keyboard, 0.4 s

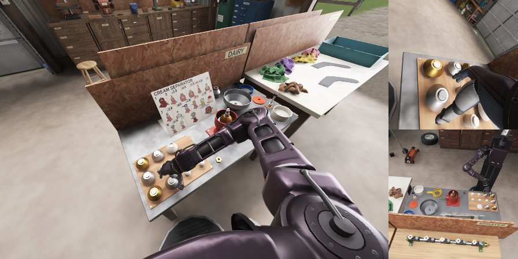R -110 603 214, 8 100 -2, -97 9 22, 81, tips 13 -8 104, 20 86 105, 5 87 105, -8 34 55, -18 33 50. Base. Head -18 50. Camera 680, 0 77 64, 100 0 0

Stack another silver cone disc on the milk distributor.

> a2 f11 s2 q1
